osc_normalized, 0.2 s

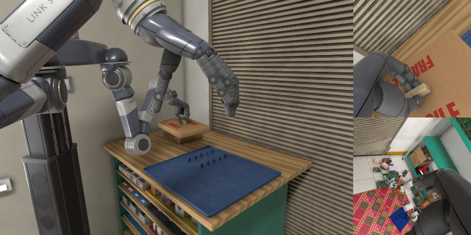R 482 -345 435, 0 0 -100, 100 0 0, 96, tips 15 -12 123, 21 106 124, 4 106 125, -13 107 122, -28 104 102. L 308 448 186, 4 4 -100, -72 -69 -6, 7, tips 15 -35 124, 23 -57 125, 7 -57 125, -10 -42 56, -22 -42 51. Base. Camera 540 -701 510, -22 94 -25, 98 21 -4

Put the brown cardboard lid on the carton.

[0.002, 0.001, -0.001, 0.000, 0.000, 0.000, -1.00, 0.000, 0.000, 0.000, 0.000, 0.000, 0.000, 0.000, 0.000, 0.000, 0.000, 0.000, 0.000, 0.000, 0.000, 0.000, -0.065, 0.267, -0.001, -0.012, -0.003, -0.022, 1.00, 0.000, 0.000, 0.000, 0.000, 0.000, 0.000, 0.000, 0.000, 0.000, 0.000, 0.000, 0.000, 0.000, 0.000, 0.000, 0.000, 0.000, 0.000]
